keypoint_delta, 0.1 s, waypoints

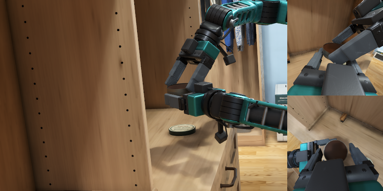R 73 238 1218, -57 76 -32, -49 0 87, 89. L 73 269 1216, -49 0 87, 87 0 49, 74. Camera 416, -2 21 98, 99 10 0

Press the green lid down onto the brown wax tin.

R500500500501501496499501505 L500500499488500494512500508
